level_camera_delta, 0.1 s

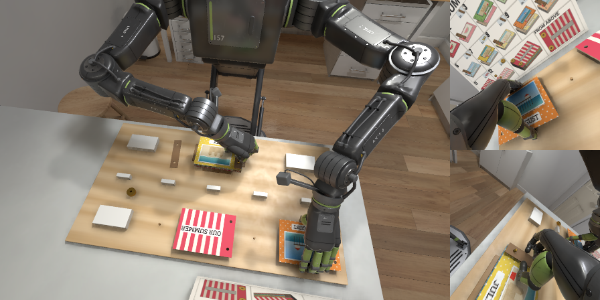R 57 605 375, 0 100 4, 99 0 -14, 10, tips 17 29 107, 18 64 108, 6 45 63, -10 43 55, -22 42 51. L 209 608 119, -1 100 2, 9 -2 100, 96, tips 10 2 125, 22 -116 120, 5 -113 125, -14 -116 119, -28 -112 96. Base. Camera 636, 1 84 54, 100 -2 0

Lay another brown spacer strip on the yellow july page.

R500502500500500500490t500506497i501493497m500500500r500499500l501500500 L500500500500500500490t500491501i499504502m500503501r500502500l500500499 B500500500
